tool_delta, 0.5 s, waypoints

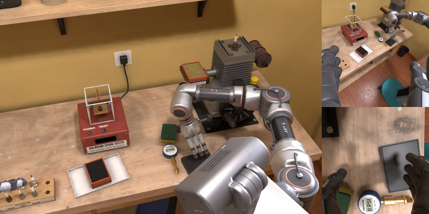R 136 1060 937, 30 95 7, 25 -1 -97, 110, tips 0 -65 145, 23 63 147, 0 63 147, -23 63 147. L -392 648 477, 48 48 74, 87 -16 -46, 126, tips 0 76 145, 23 -74 147, 0 -74 147, -23 -74 147. Base. Camera 2012, -1 68 74, 100 1 0

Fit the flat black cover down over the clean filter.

R487543496503500492495t500506501i500498500m500499500r500498500 L500500500
